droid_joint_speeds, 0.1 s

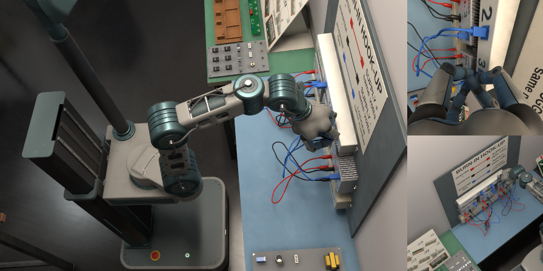R joints 31 -45 -2 91 15 60 39, 639 -29 334, 50 0 -87, 67 -64 39, 0, tips 0 -18 155, 2 0 148, 0 -13 134, -19 0 156. Torso joints 528. Base. Camera 469 -579 1377, -15 48 -87, 99 3 -16

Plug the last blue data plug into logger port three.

[0.00, 0.00, 0.00, 0.00, 0.00, 0.00, 0.00, 1.00, 0.000, 0.000, 0.000, 0.000, 0.000, 0.000, 0.000, 0.000, 0.000, 0.000, 0.000, 0.000, 0.000, 0.000, 0.000, 0.00]
